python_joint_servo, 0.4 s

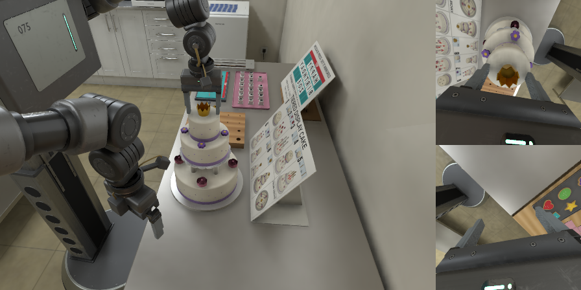R joints 104 41 -121 123 -66 -3 -76, 432 -286 1042, 0 0 -100, 90 -43 0, 110. L joints 112 5 -114 97 -66 19 98, 511 54 1134, 0 0 -100, -99 -12 0, 77. Torso joints 880. Base. Camera 670 -595 1579, -13 74 -66, 98 17 0
right.servo_j([1.818, 0.719, -2.115, 2.152, -1.154, -0.047, -1.328])
right.gripper.move(0.110)
left.servo_j([1.952, 0.095, -1.989, 1.686, -1.149, 0.331, 1.706])
left.gripper.move(0.077)
torso.move(0.880)
base.move(0.000, 0.000, 0.000)

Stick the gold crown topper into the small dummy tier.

right.servo_j([1.818, 0.719, -2.115, 2.154, -1.154, -0.047, -1.328])
left.servo_j([1.973, 0.097, -1.976, 1.685, -1.163, 0.355, 1.703])
left.gripper.move(0.080)
